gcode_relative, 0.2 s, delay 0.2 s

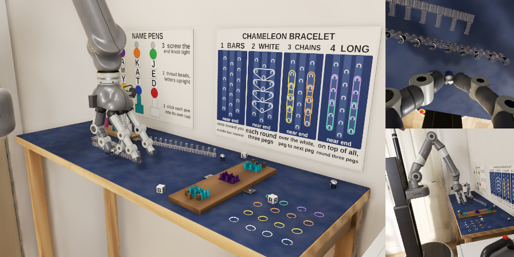R 450 1 38, 0 1 -100, 3 -100 -1, 11, tips 0 -19 175, 30 112 167, 0 15 177, -30 112 167. Base. Camera -156 -706 336, 78 57 -26, 59 -81 0

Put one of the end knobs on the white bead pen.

G91 G1 X7.6 Y1.8 Z36.8 A-0.2 B0.1 C19.4 S0.0
M100 (index) 0.0 -6.0 2.9
M100 (ring) 0.0 -3.5 0.9
